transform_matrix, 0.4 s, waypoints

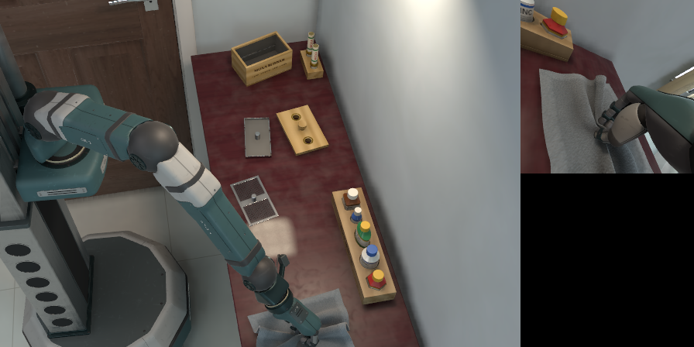R 588 -431 798, 0 0 -100, 76 -65 0, 9, tips 15 30 125, 21 54 126, 4 54 126. Base. Camera 429 -1009 2255, 6 58 -81, 99 -10 0
matrix: 0.650 0.760 0.002 0.588 0.760 -0.650 -0.001 -0.431 0.001 0.003 -1.000 0.798; gripper: 0.009; thumb: 0.015 0.030 0.125; index: 0.021 0.054 0.126; middle: 0.004 0.054 0.126
base: 0.000 0.000 0.000

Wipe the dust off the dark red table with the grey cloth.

matrix: 0.650 0.760 0.001 0.588 0.760 -0.650 -0.001 -0.431 0.000 0.002 -1.000 0.812; gripper: 0.000; thumb: 0.016 0.046 0.120; index: 0.020 0.042 0.122; middle: 0.004 0.047 0.123
